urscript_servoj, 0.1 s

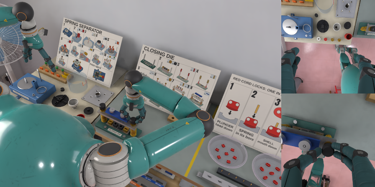R joints 82 50 -64 117 -95 94 -24, 386 -101 935, 1 0 -100, 29 -96 0, 23, tips 0 -23 145, 12 16 146, -12 19 146. L joints 96 101 -56 126 -60 101 -38, 309 320 1128, 0 0 -100, 0 -100 0, 126, tips 0 75 145, 12 -74 147, -12 -74 147. Torso joints 475. Base. Camera -233 -458 1794, 63 33 -70, 49 -87 3
servoj([1.4300, 0.8764, -1.1243, 2.0407, -1.6557, 1.6327, -0.4196]) # right
rq_move(209) # right
set_thumb([0.000, -0.023, 0.145]) # right
set_index([0.012, 0.016, 0.146]) # right
set_middle([-0.012, 0.019, 0.146]) # right
servoj([1.6682, 1.7705, -0.9794, 2.2038, -1.0556, 1.7547, -0.6600]) # left
rq_move(0) # left
set_thumb([0.000, 0.075, 0.145]) # left
set_index([0.012, -0.074, 0.147]) # left
set_middle([-0.012, -0.074, 0.147]) # left
set_torso([0.475])
set_base([0.000, 0.000, 0.0000])

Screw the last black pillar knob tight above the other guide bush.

servoj([1.4293, 0.8769, -1.1241, 2.0433, -1.6540, 1.6322, -0.4152]) # right
rq_move(199) # right
set_thumb([0.000, -0.025, 0.145]) # right
set_index([0.012, 0.019, 0.146]) # right
set_middle([-0.012, 0.022, 0.146]) # right
set_base([0.000, 0.000, 0.0001])
